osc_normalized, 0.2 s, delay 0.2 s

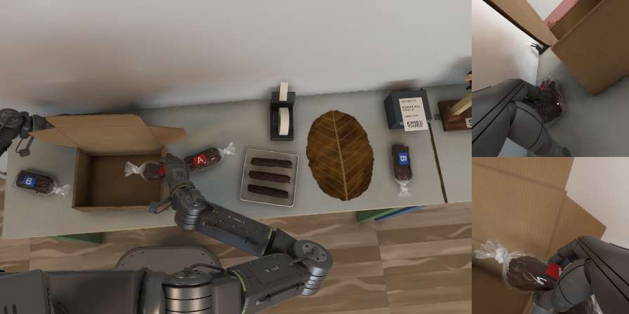R 389 -97 163, 20 47 -86, 98 -1 22, 29, tips 13 16 105, 17 57 106, 4 57 106, -11 51 102, -23 53 92. L 542 200 29, 5 -26 -96, -17 95 -26, 81, tips 13 10 103, 18 -90 104, 3 -91 105, -11 -91 102, -24 -88 86. Base. Camera 131 -302 1231, 26 1 -96, -2 -100 -1

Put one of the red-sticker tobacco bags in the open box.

[0.069, 0.207, -0.159, -0.021, 0.038, 0.022, 0.69, 0.002, 0.008, -0.003, 0.000, 0.000, 0.000, 0.000, 0.000, 0.000, 0.000, 0.000, 0.000, 0.000, 0.000, 0.000, -0.009, 0.128, -0.002, 0.000, 0.000, 0.000, -1.00, 0.000, 0.000, 0.000, 0.000, 0.000, 0.000, 0.000, 0.000, 0.000, 0.000, 0.000, 0.000, 0.000, 0.000, 0.000, 0.000, 0.000, 0.000]
